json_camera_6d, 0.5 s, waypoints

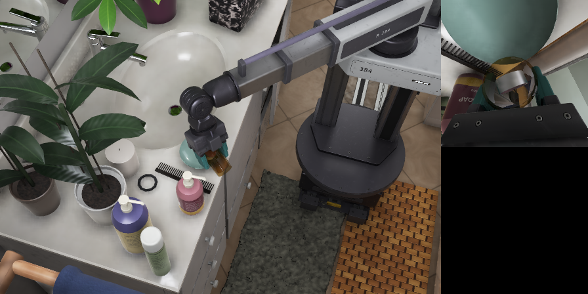R -20 25 1408, 22 73 65, 80 -51 31, 53. Base. Camera 1257, -2 -54 -84
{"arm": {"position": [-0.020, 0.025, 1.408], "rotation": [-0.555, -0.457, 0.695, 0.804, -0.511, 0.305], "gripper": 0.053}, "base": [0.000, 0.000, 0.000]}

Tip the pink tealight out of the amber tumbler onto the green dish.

{"arm": {"position": [-0.020, 0.022, 1.403], "rotation": [-0.532, -0.384, 0.754, 0.804, -0.509, 0.308], "gripper": 0.043}, "base": [0.000, 0.000, 0.000]}
